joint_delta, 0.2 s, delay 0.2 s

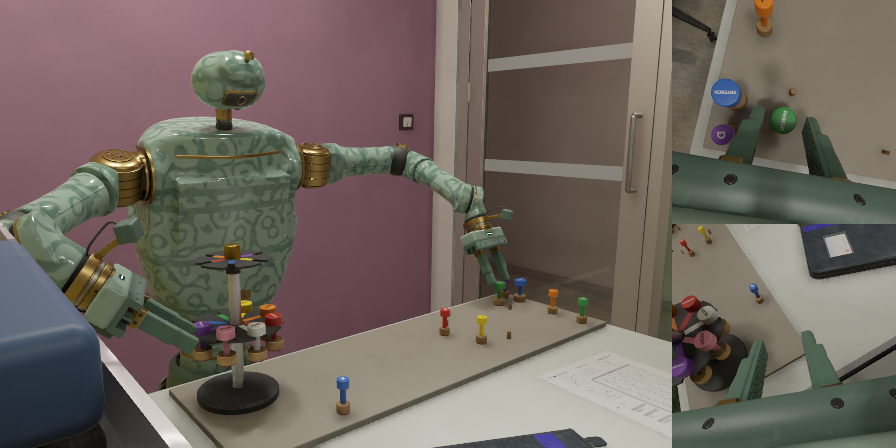R joints 81 49 -52 59 -92 93 -96, 657 -316 192, 27 76 -60, 94 -34 0, 36. L joints 90 97 -94 105 94 -51 -154, 475 541 79, 49 0 -87, 0 -100 0, 41. Torso joints 221. Base. Camera 1327 -560 458, -80 58 -18, 59 81 -1

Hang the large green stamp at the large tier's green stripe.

R500500500500500500500500 L494489495491490513502500 B500500500
